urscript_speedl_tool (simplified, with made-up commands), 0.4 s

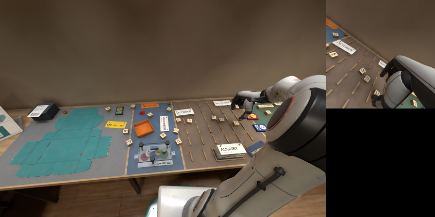R 451 532 514, -1 100 -2, -9 2 100, 45, tips 22 21 176, 21 112 177, 9 62 105, -14 57 94, -30 56 84. Base. Camera 1433, 0 69 72, 100 0 0

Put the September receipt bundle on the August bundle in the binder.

speedl(in_tool([-0.112, 0.212, 0.011, 0.00, 0.00, 0.02]), a=5)
rq_move(170)
set_thumb([0.000, 0.000, 0.000])
set_index([0.000, 0.000, 0.000])
set_middle([0.000, 0.000, 0.000])
set_ring([0.000, 0.000, 0.000])
set_little([0.000, 0.000, 0.000])
set_base([0.000, 0.000, 0.000])
